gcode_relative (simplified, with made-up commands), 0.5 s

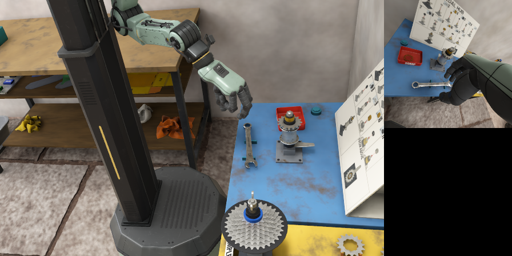R 378 -218 962, 0 0 -100, 87 -49 0, 45, tips 20 24 149, 31 88 149, 8 89 149, -13 49 80. Base. Camera 491 -1179 1679, -20 76 -62, 98 14 -14

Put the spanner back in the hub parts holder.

M2
